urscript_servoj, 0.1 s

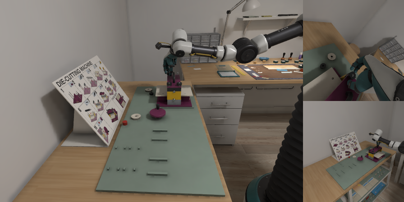R joints 57 30 41 -19 -90 73, 523 -626 141, 0 1 -100, -16 -99 -1, 31, tips 14 24 124, 24 70 125, 6 70 125, -10 40 64, -22 40 57. Torso joints 347. Base. Camera 1035 250 455, -37 -82 -44, -90 43 -4
servoj([1.0006, 0.5308, 0.7237, -0.3252, -1.5741, 1.2818])
rq_move(173)
set_thumb([0.014, 0.024, 0.124])
set_index([0.024, 0.070, 0.125])
set_middle([0.006, 0.070, 0.125])
set_ring([-0.010, 0.040, 0.064])
set_little([-0.022, 0.040, 0.057])
set_torso([0.347])
set_base([0.000, 0.000, 0.0000])

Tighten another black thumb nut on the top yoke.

servoj([0.8525, 0.5916, 0.9641, -0.1588, -1.5338, 1.0388])
rq_move(174)
set_thumb([0.015, 0.024, 0.124])
set_ring([-0.010, 0.040, 0.065])
set_little([-0.022, 0.040, 0.058])
set_base([0.000, 0.000, 0.0003])
